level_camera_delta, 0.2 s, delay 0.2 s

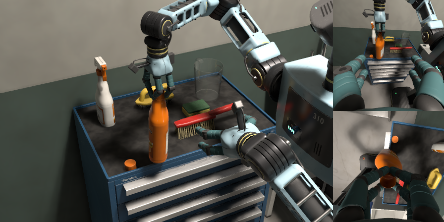R -32 677 1071, 0 100 1, -53 -1 85, 0, tips 20 -5 128, 19 9 128, -19 12 130, -19 -13 130. L 124 595 776, -26 40 88, 95 -8 31, 95, tips 19 55 131, 19 -56 131, -19 -56 131, -19 56 131. Camera 962, -1 57 82, 100 1 0

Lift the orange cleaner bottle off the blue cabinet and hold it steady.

R536498439499467500500t499510495i500480488m500478488r500525486 L471599555510494509495t500498500i500502500m500502500r500498500
